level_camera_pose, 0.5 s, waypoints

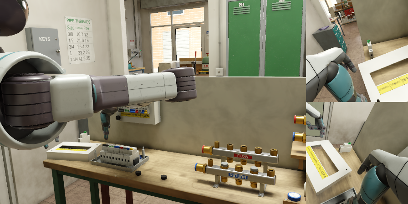R -266 414 1391, -9 100 -2, -24 0 97, 50, tips 21 9 153, 22 106 155, 9 54 93. L -580 473 1466, 26 96 -6, -24 0 -97, 51, tips 21 -9 154, 21 -106 155, 9 -54 93. Base. Camera 1421, -1 19 98, 100 5 0
R433604598491600498476500597050t500500500i500500500m500500500 L355618617526596494476500403051t500500500i500500500m500500500 B500500500

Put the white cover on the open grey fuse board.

R425612599477597503516500599051 L355619616526596494476500403051t500499500
